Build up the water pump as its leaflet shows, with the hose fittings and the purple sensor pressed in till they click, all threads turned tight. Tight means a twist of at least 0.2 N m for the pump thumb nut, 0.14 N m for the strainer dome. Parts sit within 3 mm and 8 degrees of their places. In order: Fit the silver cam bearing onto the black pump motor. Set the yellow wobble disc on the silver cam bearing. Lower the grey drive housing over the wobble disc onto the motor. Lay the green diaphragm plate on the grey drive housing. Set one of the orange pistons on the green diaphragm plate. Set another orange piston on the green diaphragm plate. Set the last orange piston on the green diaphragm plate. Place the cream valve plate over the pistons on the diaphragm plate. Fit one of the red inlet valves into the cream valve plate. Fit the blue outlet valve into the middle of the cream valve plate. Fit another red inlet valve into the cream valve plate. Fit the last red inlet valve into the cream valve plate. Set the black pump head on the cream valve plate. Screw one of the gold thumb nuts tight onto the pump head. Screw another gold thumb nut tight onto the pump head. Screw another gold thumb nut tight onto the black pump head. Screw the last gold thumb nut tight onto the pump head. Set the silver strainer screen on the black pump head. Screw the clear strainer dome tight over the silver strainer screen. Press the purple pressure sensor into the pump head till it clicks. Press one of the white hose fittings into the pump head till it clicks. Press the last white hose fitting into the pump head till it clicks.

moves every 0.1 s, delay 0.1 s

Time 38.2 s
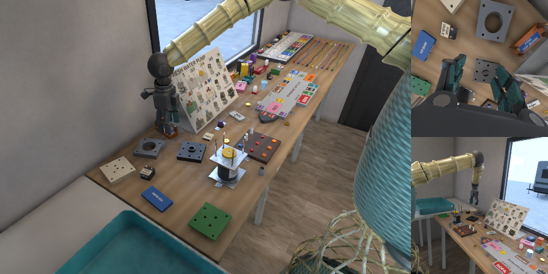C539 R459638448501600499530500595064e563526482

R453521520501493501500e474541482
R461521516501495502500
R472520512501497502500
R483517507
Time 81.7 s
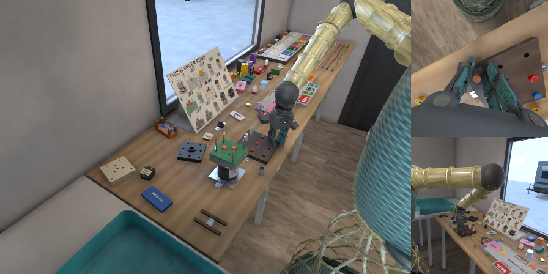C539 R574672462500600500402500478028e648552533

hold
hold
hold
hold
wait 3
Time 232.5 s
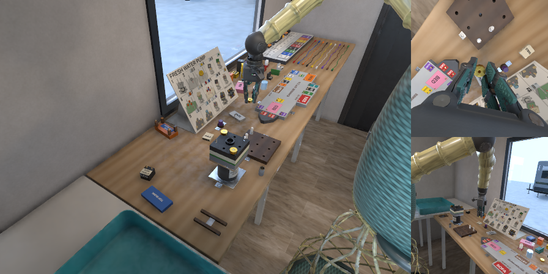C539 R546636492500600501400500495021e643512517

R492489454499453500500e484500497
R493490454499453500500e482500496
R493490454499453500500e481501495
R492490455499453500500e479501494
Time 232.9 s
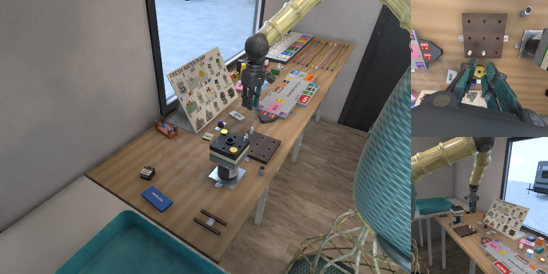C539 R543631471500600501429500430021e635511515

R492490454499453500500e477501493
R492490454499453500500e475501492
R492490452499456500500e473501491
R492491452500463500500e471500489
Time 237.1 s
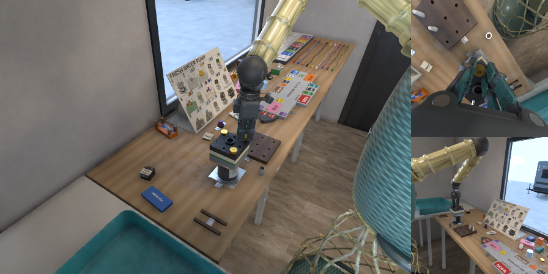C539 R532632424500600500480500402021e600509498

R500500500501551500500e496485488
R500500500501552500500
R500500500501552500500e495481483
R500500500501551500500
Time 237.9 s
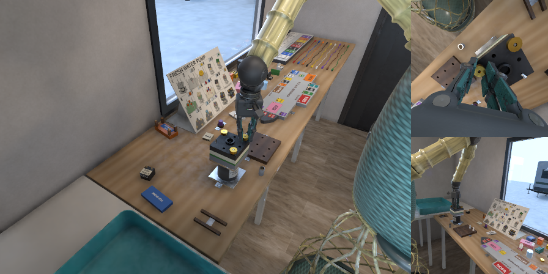C539 R532632424500600500402500521021e597492482

R500500500501552499500e492478471
R500501500501552499500
R500501500501551499500
R500501500501551499500e491479465
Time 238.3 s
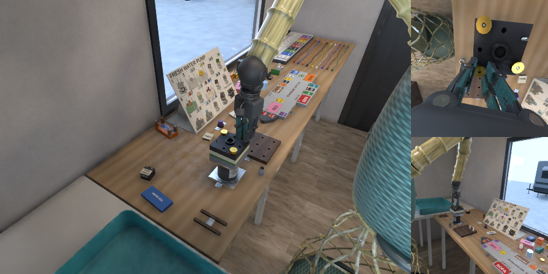C539 R532632424500600500438500578021e595485472

R500501501501552499500
R500501501501552499500
R500501501501551499500e491483459
R500501501501551500500
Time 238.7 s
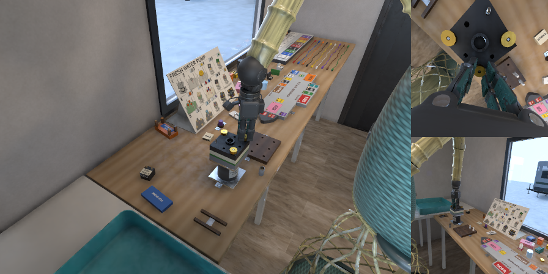C539 R532632424500600499522501598021e591474452

R500501501502552500500e490486457
R500501501502552499500
R500501501502551499500
R500501501502551499500
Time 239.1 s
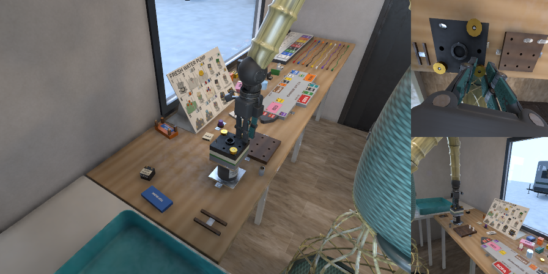C539 R532632424500600499585501553021e587469436

R500501501502551499500
R500501501502550499500e493497469
R500501502501546499500e496499481
R500501502501530499500e497500489
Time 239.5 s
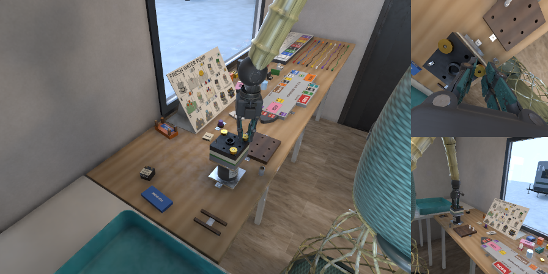C539 R532633424500600500598500479021e585468424

R500501502501512499500
hold
hold
R500500500500500500500
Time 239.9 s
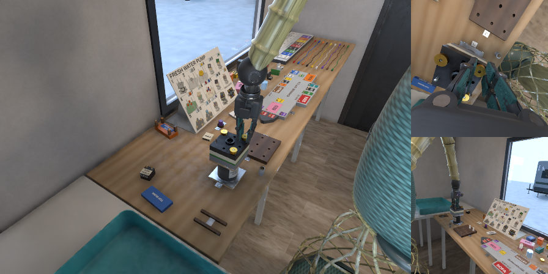C539 R532633424500600500592500460021e585468423

hold
hold
hold
R500500500500500500500
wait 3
R500500500500500500510
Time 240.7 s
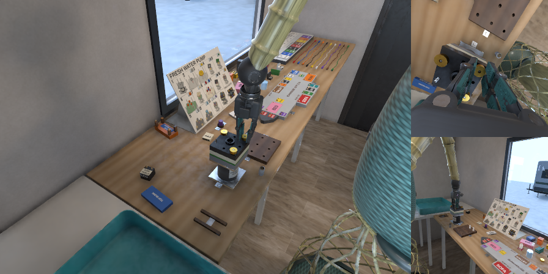C539 R532633424500600500591500459021e585467422

R500500501500499500500
R500500501500498500500
hold
R500500500500497500500
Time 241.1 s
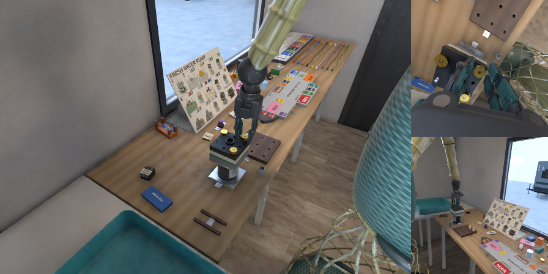C539 R532633424500600500592500461031e585467423

R500500500500480500500
R500500500500460500500
R500501500500451500500e505505533
R500501500500449500500
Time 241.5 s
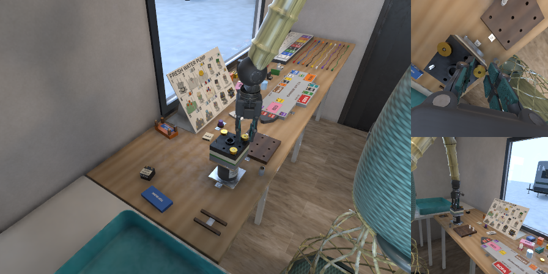C539 R532633424500600500599500511031e587469432

R500500500500449500500
R500500499500450500500e508510539
R501500499500450499500
R501500500500449499500
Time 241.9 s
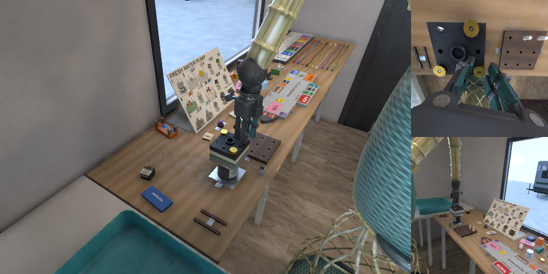C539 R532633424500600500570500571031e589472444

R500500500499449500500
R499500499499450500500e509520543
R500500499500450500500
R500500500500449500500e508522537
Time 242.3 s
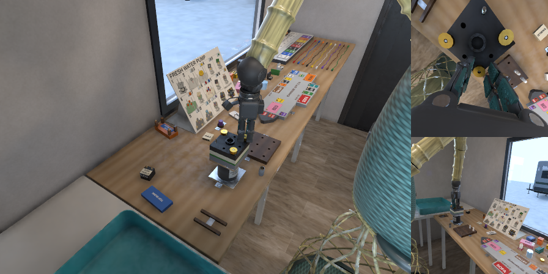C539 R532633424500600500499500600031e592479463

R500500499500449500500
R500500499499449500500e507524533
R500500499499449500500e507524531
R500500500500449500500e506523527
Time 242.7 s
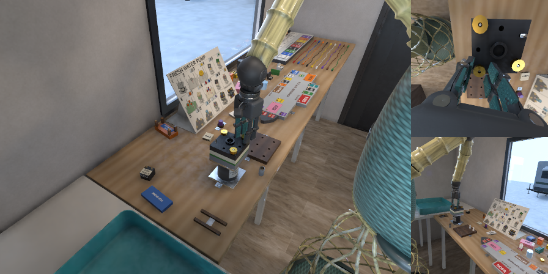C539 R532633424500600500422500563031e596491481

R500500499500449500500
R500500499499450500500e506521522
R500500499499449500500
R500500500500449500500e504520518
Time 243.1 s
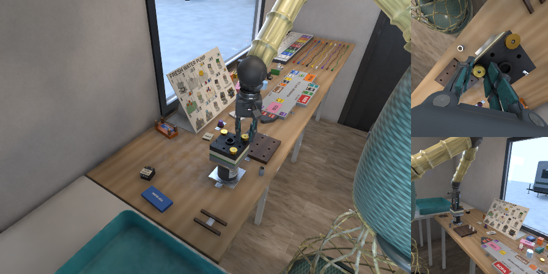C539 R532633424500600500401500490031e598501491

R500500500500449500500
R500500500500449500500e504518515
R500501499500449500500
R500501499499451500500e503516512
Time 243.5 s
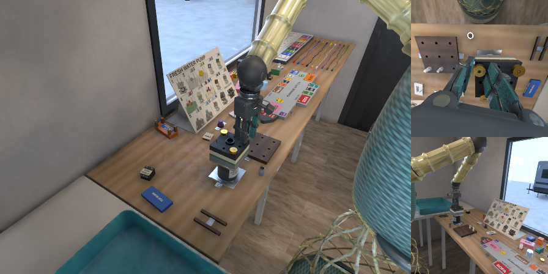C539 R532633424500600500430501429031e599507496

R500500499499469500500
R500500500500489501500
hold
hold
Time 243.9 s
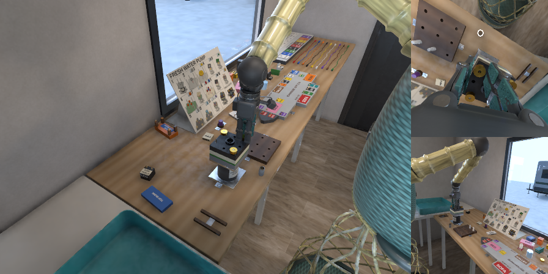C539 R532633424500600500461500408031e600511499

R500500500500501500480
hold
hold
hold
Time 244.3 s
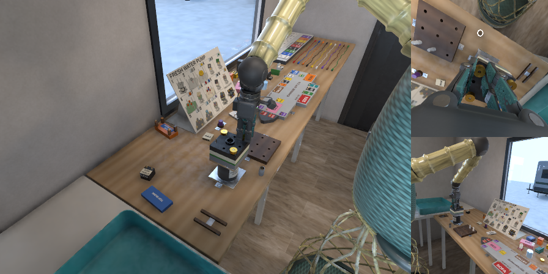C539 R532633424500600500461500408022e600511499

R499499500500502499500
R499499500500519499500e499496497
R499499500500540500500
R500499500500550500500e497484488
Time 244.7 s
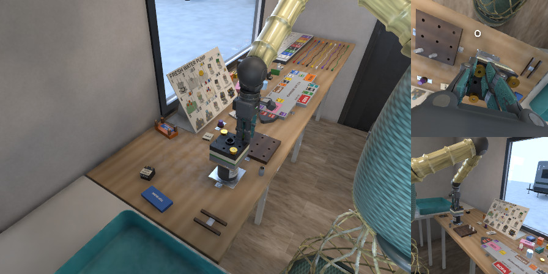C539 R532633424500600500443500418021e600510498

R500499500501552500500e497484487
R500499500501552500500
R500499500501551500500e496480483
R500499500501551500500
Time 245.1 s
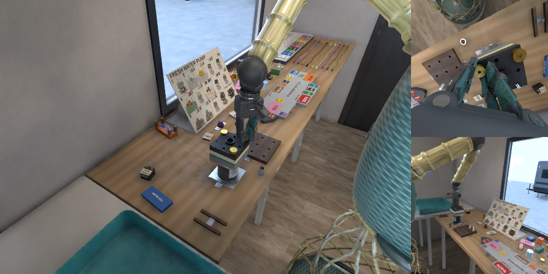C539 R532633424500600499400500492021e599501491

R500499500501551499500e494479479
R500499500501551499500
R500499500501552499500e494478475
R500499500501551499500
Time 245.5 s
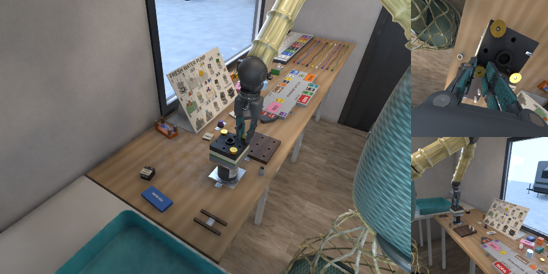C539 R532633424500600499424500566021e596492481

R500499500501551499500e493478471
R500499500501551499500
R500499500501551499500
R500499500501552499500e492478463
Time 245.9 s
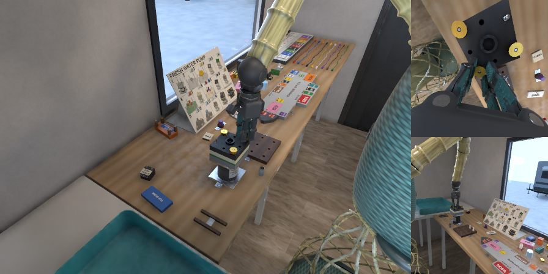C539 R532633424500600499483500598021e594484471

R500499500501552499500
R500499501501551500500
R500499501501551500500e491483459
R500499501501551499500
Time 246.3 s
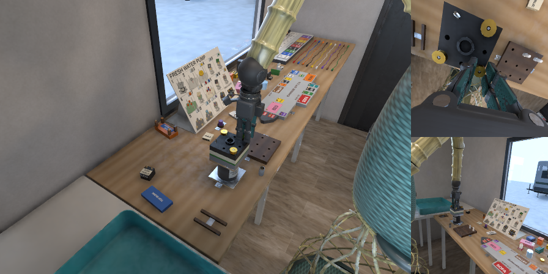C539 R532633424499600499566501575021e590474451

R500499501501551499500
R500499501502551499500e492489459
R500499501502551499500
R500499501501551499500
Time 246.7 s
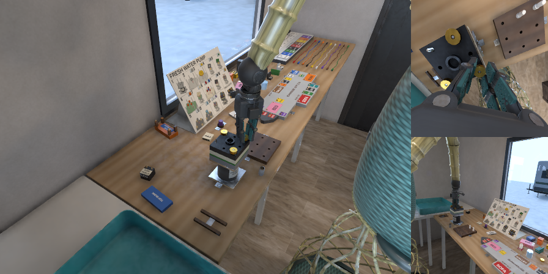C539 R532633424499600499600501507021e587469434

R500499501501549499500
R500499501501531499500
R500499501501511499500
hold
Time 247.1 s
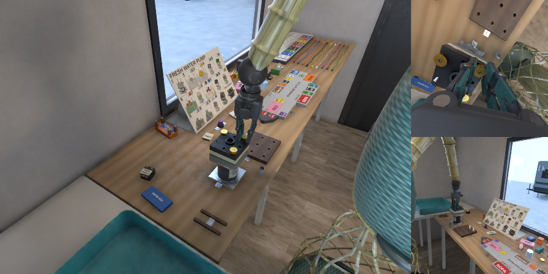C539 R532633424499600499591500460021e585468424

hold
R500500500500500500500
hold
hold
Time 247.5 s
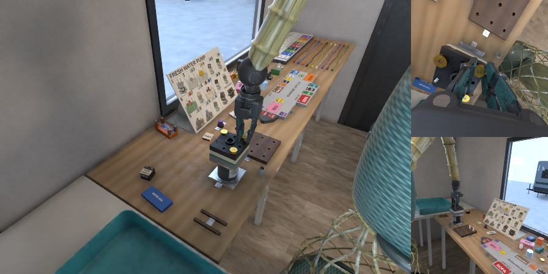C539 R532633424499600499591500459021e585468424

hold
R500500500500500500500
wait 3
R500500500500500500510
R500499501500499500500
R500499501501498499500
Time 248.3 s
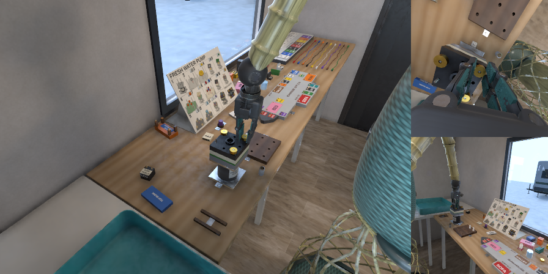C539 R532633424499600499591500459031e585468424

hold
R500500500500496500500
R500499500500478500500
R501500500500459500500
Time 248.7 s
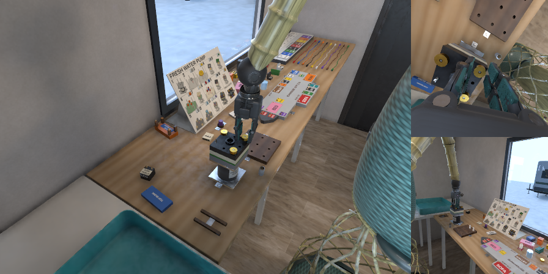C539 R532633424500600500596500474031e585468426

R500500500499451500500e506505535
R500500500499449500500e508507540
R500500500500449500500
R500500499500449500500e508511539
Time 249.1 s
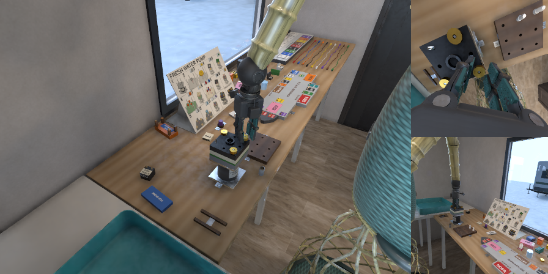C539 R532633424500600500592500540031e587470437

R500500498500450500500
R500500500500450500500
R500500500499449500500e509519544
R500500499499449500500
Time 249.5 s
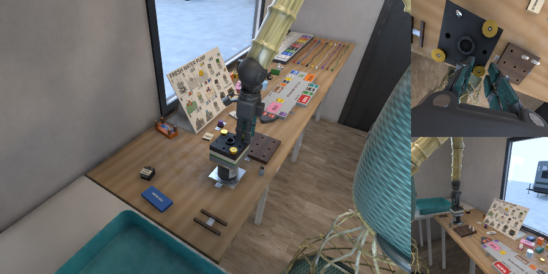C539 R532633424500600500537500593031e591475454

R500500500500449500500e508522540
R500500500500449500500
R500500499500450500500e507524535
R500500499500450500500
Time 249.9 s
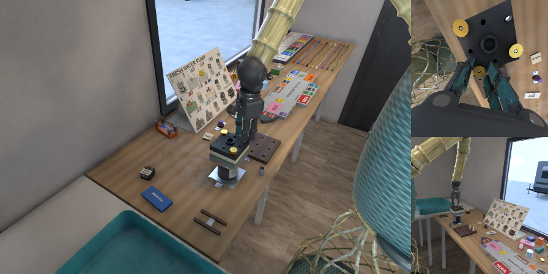C539 R532633424500600500452500587031e595487476

R500500500499449500500
R500500500499449500500e506523526
R500500499500449500500e505523524
R500500499500449500500
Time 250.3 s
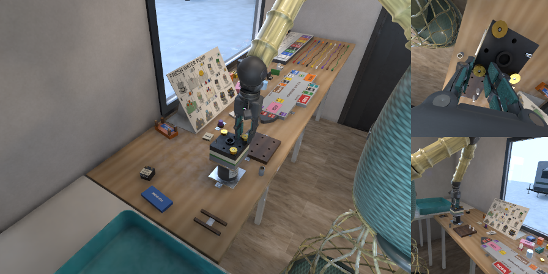C539 R532633424500600500404500528031e597497487

R500500499500449500500e505520518
R499500499500449500500
R500501500499449500500e504519516
R500500500499449500500e504518516
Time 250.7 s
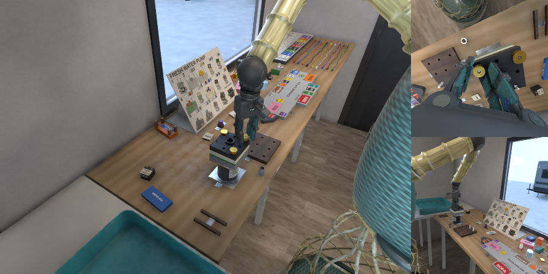C539 R532633424500600500413500452031e599505495

R500500499500449500500e503517513
R500500500500453500500
R500500499500471500500
R500500499500490500500
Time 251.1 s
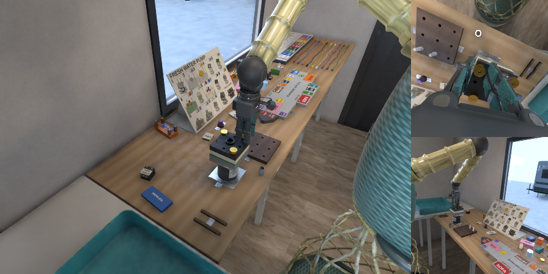C539 R532633425500600500456500410031e600511499

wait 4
R500500500
hold
hold
R500500500500500500480
hold
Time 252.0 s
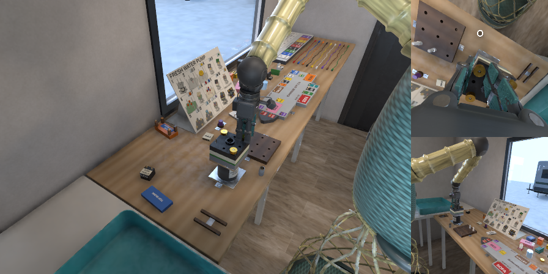C539 R532633424500600500460500408031e600511499

hold
hold
hold
hold
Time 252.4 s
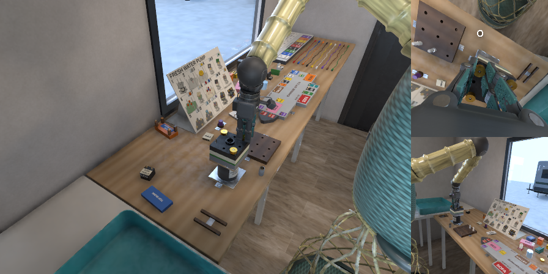C539 R532633424500600500460500408021e600511499

R500500500500512500500e500499500
R500500500500532500500
R500500500500546500500e498486491
R500500500500551500500e498485489
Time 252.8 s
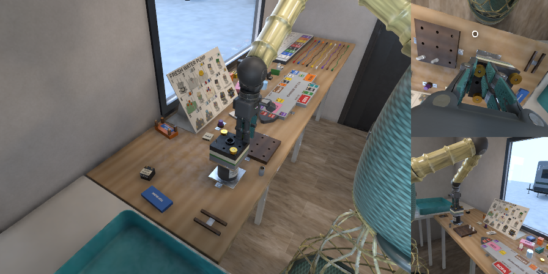C539 R532633424500600500433500426021e600509498

R500500500501552500500e497483487
R500500500501551500500
R500500500501551500500e496480483
R500500500501551500500
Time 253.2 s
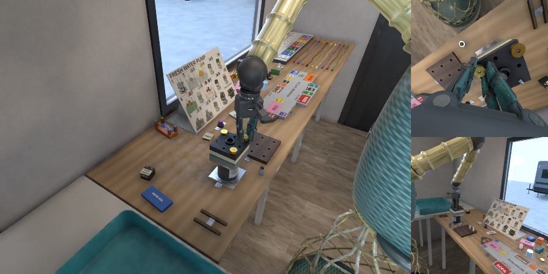C539 R532633424500600499400500505021e598500491

R500500500501551500500e495479479
R500500500501551499500
R500500501501551499500e493477474
R500500501501551499500
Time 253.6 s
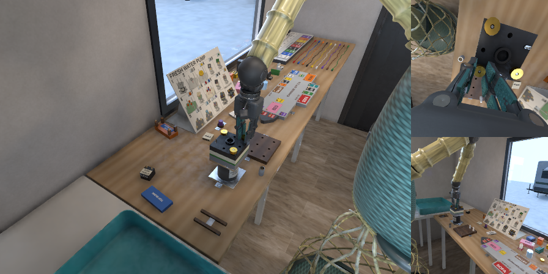C539 R532633424500600499426500567021e597493483

R500500501501551499500e493477470
R500500501501552499500
R500499501501552499500e492478465
R500499501501551499500
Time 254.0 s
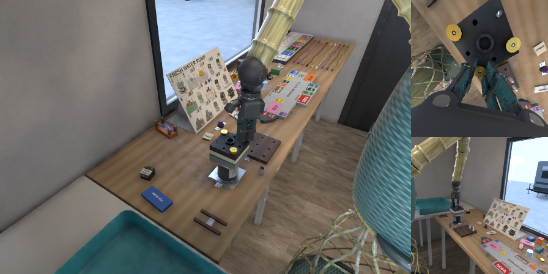C539 R532633424499600499506501600021e593481467

R500499501501551499500
R500499501501551499500e491481458
R500499501501551499500
R500499501501551499500e491486458
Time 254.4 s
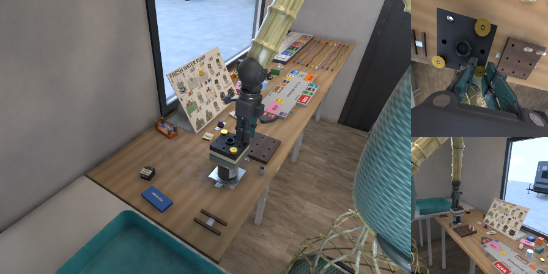C539 R532633424499600499574501567021e590473449

R500499501502551499500e492488459
R500499502502551499500
R500499502501551499500
R500499502501551499500
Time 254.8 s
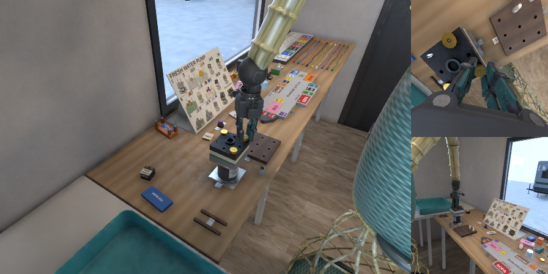C539 R532633424499600499600501505021e588470437

R500499502502539499500
R500499502502519499500e496498484
hold
hold
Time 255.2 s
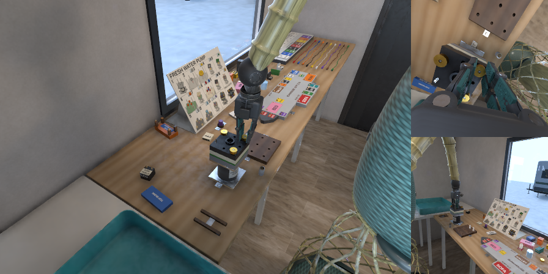C539 R532633424499600500591501459021e585468426

hold
R500500500500500500500
hold
hold
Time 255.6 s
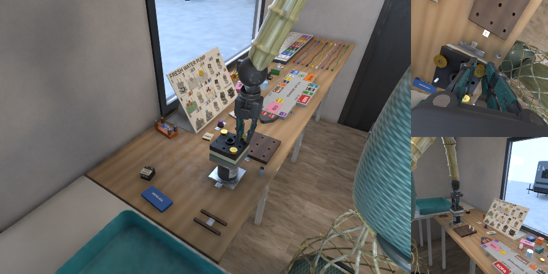C539 R532633424499600500591501458021e585468426

hold
R500500500500500500500
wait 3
R500500500500500500500
hold
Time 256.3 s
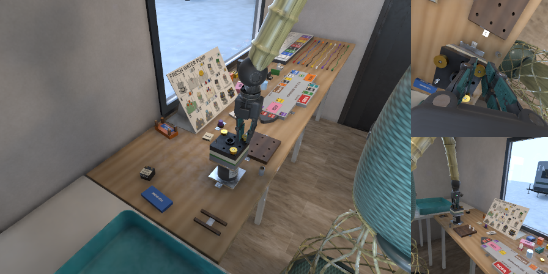C539 R532633424499600500590501457021e585468426

hold
hold
R500500500500499500510
R500500501500498500500
R500499501500497499500
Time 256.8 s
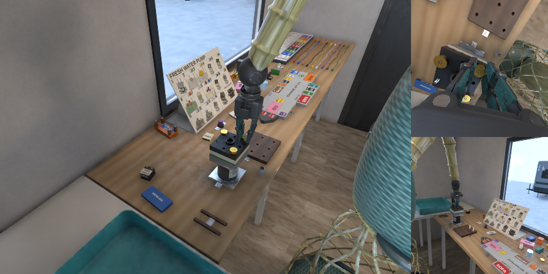C539 R532633424499600500590501457031e585468426

hold
R500500500500496500500
R501500499500479500500
R501500499500460500500
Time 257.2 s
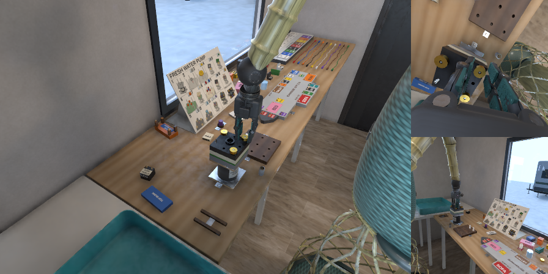C539 R532633425500600500592500461031e585468427

R500500500500451500500e507506534
R500500501500449500500
R500500500499449500500
R500500499499449500500e507512541
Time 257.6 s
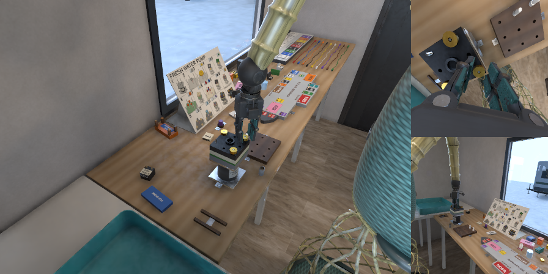C539 R532633425500600500592500538031e589471444

R500500499500450500500e507514541
R500500500500450500500
R500500500500449500500
R499500499500449500500e509521540
